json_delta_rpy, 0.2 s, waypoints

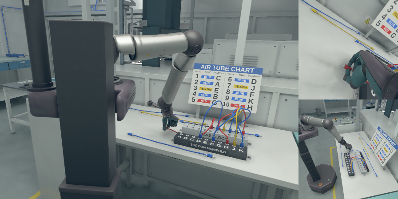R 482 -239 25, 4 9 -99, 90 -43 0, 0, tips 18 35 105, 19 57 107, 6 44 65, -10 41 58, -22 40 53. Base. Camera -658 -224 554, 95 8 -29, 9 -100 2

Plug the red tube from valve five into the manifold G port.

{"arm": {"position": {"x": 0.2, "y": 0.1, "z": 0.9}, "thumb": {"thumb_x": 2.4, "thumb_y": 20.7, "thumb_z": -13.8}, "index": {"index_x": 4.9, "index_y": -21.9, "index_z": -16.0}, "middle": {"middle_x": 0.0, "middle_y": 0.0, "middle_z": -2.4}, "ring": {"ring_x": 0.0, "ring_y": 0.6, "ring_z": -1.3}, "little": {"little_x": 0.1, "little_y": 0.6, "little_z": -1.5}}, "base": {"forward": 0.0, "left": -0.1, "turn_left": 0.0}}
